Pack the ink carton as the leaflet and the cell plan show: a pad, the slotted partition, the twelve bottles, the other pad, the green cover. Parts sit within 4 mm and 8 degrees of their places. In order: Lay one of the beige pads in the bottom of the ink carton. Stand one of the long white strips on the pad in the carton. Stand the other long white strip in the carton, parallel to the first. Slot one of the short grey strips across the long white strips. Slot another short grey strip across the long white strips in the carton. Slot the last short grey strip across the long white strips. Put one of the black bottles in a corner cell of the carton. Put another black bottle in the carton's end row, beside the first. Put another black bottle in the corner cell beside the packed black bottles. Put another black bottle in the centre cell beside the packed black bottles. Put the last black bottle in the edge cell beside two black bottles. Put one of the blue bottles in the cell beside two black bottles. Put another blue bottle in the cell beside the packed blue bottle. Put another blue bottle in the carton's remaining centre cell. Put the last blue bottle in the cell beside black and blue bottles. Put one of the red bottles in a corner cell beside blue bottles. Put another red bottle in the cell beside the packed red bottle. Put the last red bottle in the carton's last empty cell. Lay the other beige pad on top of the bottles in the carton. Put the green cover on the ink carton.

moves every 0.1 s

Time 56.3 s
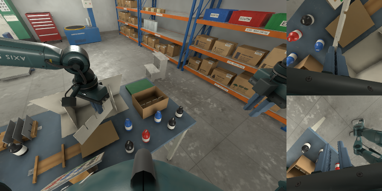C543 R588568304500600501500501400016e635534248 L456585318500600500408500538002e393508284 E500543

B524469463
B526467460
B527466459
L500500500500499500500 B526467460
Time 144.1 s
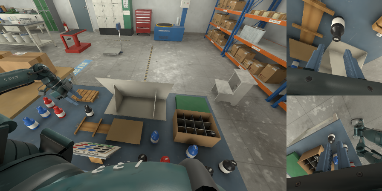C543 R611568264500600500461500408012e631533194 L408611357544590505489500599042e377543282 E523543

L495501502
hold
hold
L500500500
hold
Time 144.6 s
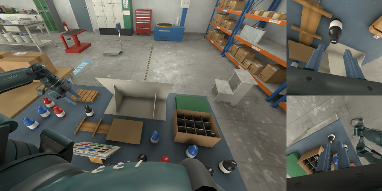C543 R611568264500600500461500408012e631533194 L405611357543590505489500599042e377542282 E523543

L504505500
L510516501
L514524501
L514526501
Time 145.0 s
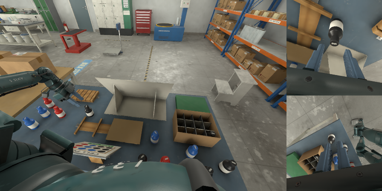C543 R611568264500600500461500408012e631533194 L409617358543590505489500599042e378542285 E523543

L511525500
L508523500500500499500
L504516500
L501507501
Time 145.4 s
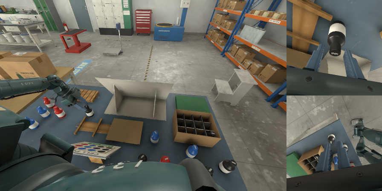C543 R611568264500600500461500408012e631533194 L412626358544590505489500599042e380542289 E523543

hold
L500500500
L500500500500500500475
hold
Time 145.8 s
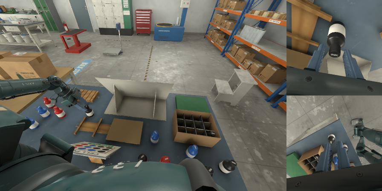C543 R611568264500600500461500408012e631533194 L412626358544590505489500599039e381542290 E523543

hold
hold
hold
hold
L500500500500500500493
L500500500500500500504
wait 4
L501486500
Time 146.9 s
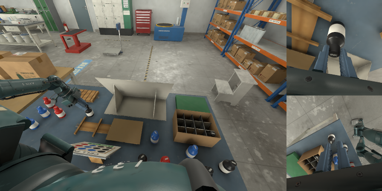C543 R611568264500600500461500408012e631533194 L412626358544590505489500599023e381542290 E523543

L503471500
L508458498
L516452497
L526448494500501500500
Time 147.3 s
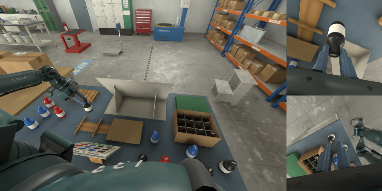C543 R611568264500600500461500408012e631533194 L415613358544590505489500599023e378542283 E523543

L535449491
L544455487500501500500
L550463483500502500500
L554472479500503499500
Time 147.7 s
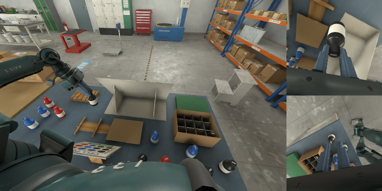C543 R611568264500600500461500408012e631533194 L434591352543590504491500600023e377541282 E523543

L557480477499503499500
L559488476499503499500
L560494475500504499500
L560498475500504499500
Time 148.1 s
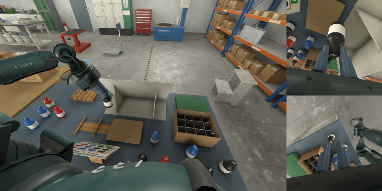C543 R611568264500600500461500408012e631533194 L458585342543590502496500600023e380539289 E523543

L561499475500503499500e519490532
L562500477499503499500e526486538
L562500480499503499500e532485542
L563500485500503499500e540485544
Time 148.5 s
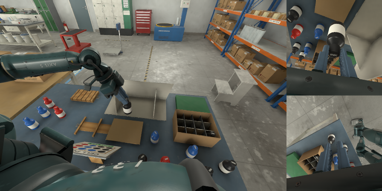C543 R611568264500600500461500408012e631533194 L485586333543590500500500600023e391534305 E523543

L564499489500503499500
L565499496
L565500503500502499500
L565502508500503499500e563493531
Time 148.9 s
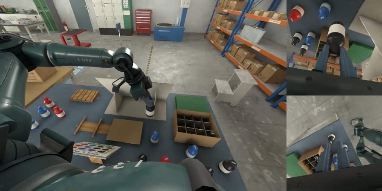C543 R611568264500600500461500408012e631533194 L512585330543590498504500600023e414529323 E523543

L564503511e563494524
L564505509500502500500
L565507504500502499500
L565510500500502499500
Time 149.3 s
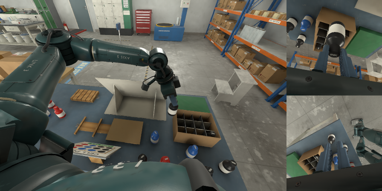C543 R611568264500600500461500408012e631533194 L540588333543590496508501600023e442529332 E523543

L564511497501503499500
L563513494501503500500
L563514493500502500500
L561514492500502499500
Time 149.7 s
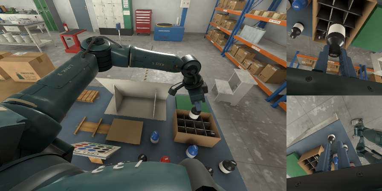C543 R611568264500600500461500408012e631533194 L567593331543590494512501599023e469534330 E523543

L557513492501502499500
L544511494501502499500
L530507496
L515503500
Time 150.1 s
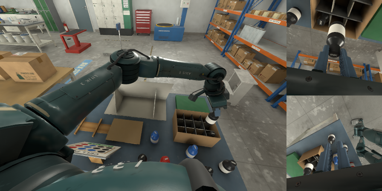C543 R611568264500600500461500408012e631533194 L586598327543590493515500599023e488540323 E523543

L505501501
hold
hold
hold
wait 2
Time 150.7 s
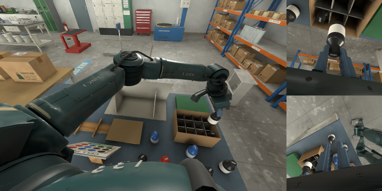C543 R611568264500600500461500408012e631533194 L587598327544590494515500599023e490540322 E523543

L500500502
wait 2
L500499500
hold
L500501499500500500507
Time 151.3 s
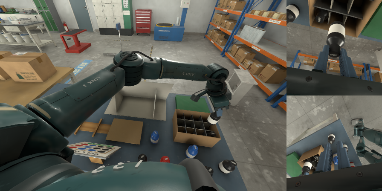C543 R611568264500600500461500408012e631533194 L587598328544590494515500599023e490540322 E523543

L500504498
L500511498500501500500
L501520499
L501529500
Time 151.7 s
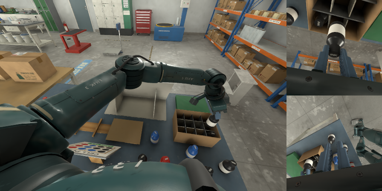C543 R611568264500600500461500408012e631533194 L588604327543590493516500599023e490543322 E523543

L501535499
L500535499
L500534499
L499527501
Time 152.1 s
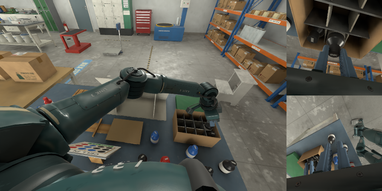C543 R611568264500600500461500408012e631533194 L588619327543590493516500599023e492551319 E523543

L500518500
L500510500
L500507499
L500505500
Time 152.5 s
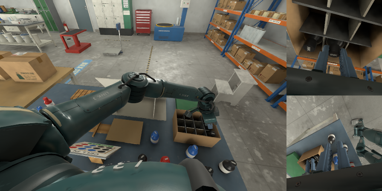C543 R611568264500600500461500408012e631533194 L588624327543590493516500599023e493555318 E523543

hold
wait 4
L500499499
hold
hold
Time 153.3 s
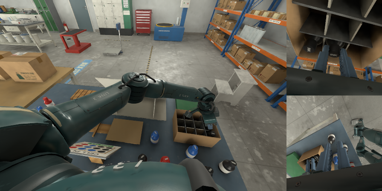C543 R611568264500600500461500408012e631533194 L588624327543590493516500599023e493555318 E523543

hold
L500501500500500500510
L500502500500500500504
hold
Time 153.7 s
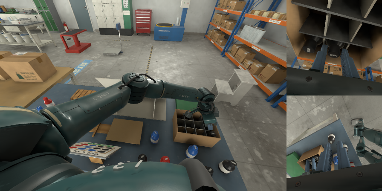C543 R611568264500600500461500408012e631533194 L588625327543590493516500599027e493555318 E523543

hold
hold
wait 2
R487505503500500500529 L499490500
R473510506 L499479500e497483506
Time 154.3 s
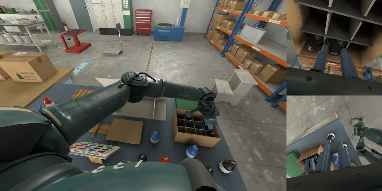C543 R607569264500600500461500408019e631533195 L588622327543590493516500599027e492555318 E523543

R458515509 L497469501
R448519511 L493464501
R442521512500500501500 L480458502500501502500
R440522513e499488552 L467455502500502503500
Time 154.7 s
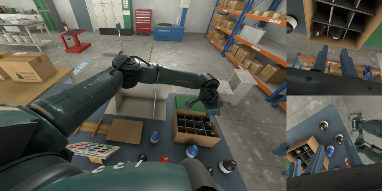C543 R585578269501600499461500408041e633530209 L582605327542591493516500599027e487543323 E523543

R440522513e494486559 L460454502500502504500
R440522512e488489565 L457455502501502505500
R440522512e481493569 L456456502501503505500
R440522513e473498571 L454458502501503505500
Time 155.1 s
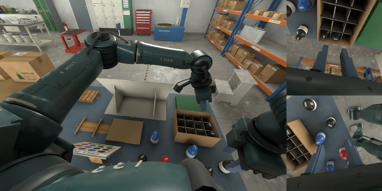C543 R560587275501600499461500408041e627525237 L563586328536593493519499598027e471529329 E523543

R440522513500501501500e465501569 L451462502500503505500
R440522513 L448465503500503505500
R440522513 L444470503501503505500
R440522513 L442475502501503506500
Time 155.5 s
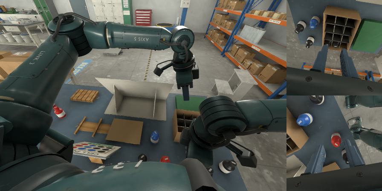C543 R538596279501600499460500408041e610527265 L544573328531595493523500597027e452520330 E523543

R441522513501500501500 L440482502501503507500
R441522514 L438488503502504507500
R442521514e444514531 L436494503502504507500e450497489
R446520513e446513523 L435498503501504507500e450499486
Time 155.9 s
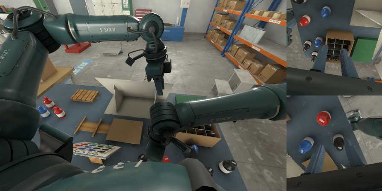C543 R510606285501600499460500408041e586534282 L514567329521598495528499596027e431517327 E523543

R458516510 L436500503501503507500
R471511507 L436501504502503507500
R485505505 L436501504502504507500
L436501503502504507500
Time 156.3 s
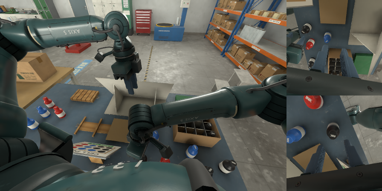C543 R500610288501600500460500408041e572538287 L487568330512599496533500594027e410521319 E523543

L435501503502503506500
R500500500 L436500503502503506500
L438500503502503507500
L442500503502503506500
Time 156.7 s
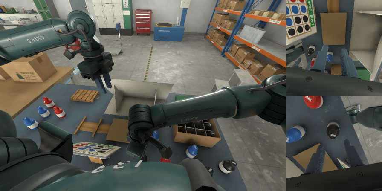C543 R500610288500600500460500408041e572538287 L461568331504600499537499593027e392528306 E523543

L454500503501502505500
L468500502501501504500
L484501502
hold
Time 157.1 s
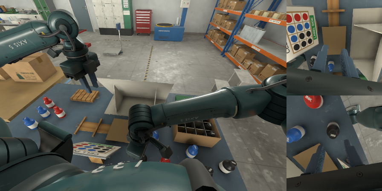C543 R500610288500600500460500408041e572538287 L449568331500600500538500592027e385533298 E523543

hold
L500500500
R500502500
R501512500
R503523501
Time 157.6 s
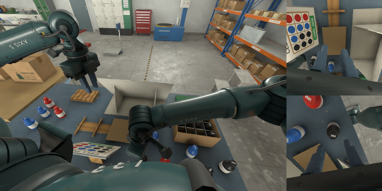C543 R500611288500600500460500408041e572539287 L449568331500600500538500592027e385533298 E523543

R503527501
R501527500500500501500
R500524500
R500520500
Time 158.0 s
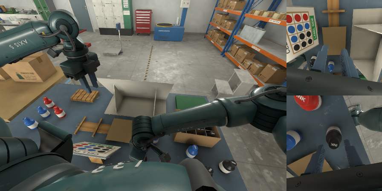C543 R500623288500600500460500408041e572545287 L449568331500600500538500592027e385533298 E523543

R501511500
R500504499
hold
R500500500500500500476
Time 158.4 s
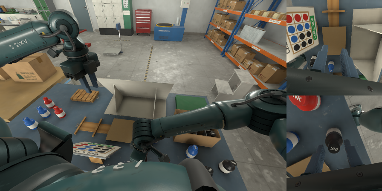C543 R501626288500600500460500408041e572547287 L449568331500600500538500592027e385533298 E523543

hold
hold
hold
hold
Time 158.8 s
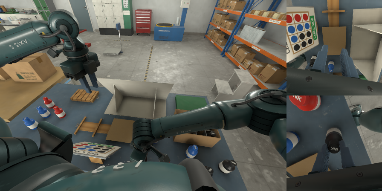C543 R501626288500600500460500408022e572547287 L449568331500600500538500592027e385533298 E523543

hold
R500500500500500500493
R500500500500500500504
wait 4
R501486501
R504471503
R513461508
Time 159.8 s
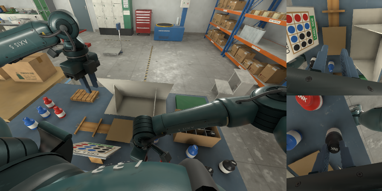C543 R501620289499600500460500408022e573543286 L449568331500600500538500592027e386533298 E523543

R524458514500498500500
R534456520500497500500
R540456523500497499500
R544458526500497499500
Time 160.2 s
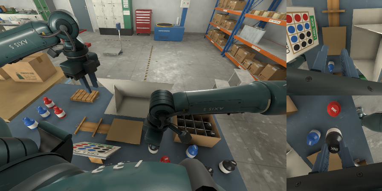C543 R514602296500600500463500407022e587532282 L449568331500600500538500592027e385533298 E523543

R547462528500496499500
R550468529500496500500
R552474530500496500500
R555485531500496499500
